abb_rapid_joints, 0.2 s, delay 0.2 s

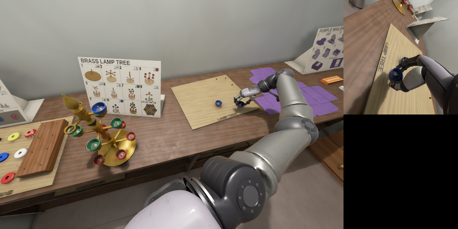R joints 122 99 64 48 -60 -97 -98, 282 -598 69, 0 0 -100, 62 78 0, 34, tips 13 15 104, 20 61 106, 5 61 106, -8 34 50. Torso joints 693. Base. Head -31 54. Camera 113 -41 556, 51 -30 -81, -51 -86 0
MoveAbsJ [121.6,98.7,63.7,48.5,-60.2,-96.9,-98.2], vmax, fine, tool0;
g_MoveTo 34.0;
Set_thumb [12.6,14.7,104.4];
Set_index [20.3,61.1,105.6];
Set_middle [5.2,61.4,105.5];
Set_ring [-8.1,33.8,50.0];
Set_torso [693.1];
Set_base [0.0,0.0,0.0];
Set_head [-30.8,53.9];

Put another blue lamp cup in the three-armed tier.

MoveAbsJ [125.4,97.6,75.4,62.8,-65.7,-102.5,-80.1], vmax, fine, tool0;
g_MoveTo 18.8;
Set_thumb [13.6,23.7,103.4];
Set_index [19.9,57.4,105.0];
Set_middle [5.1,56.5,104.4];
Set_ring [-8.1,34.8,47.4];
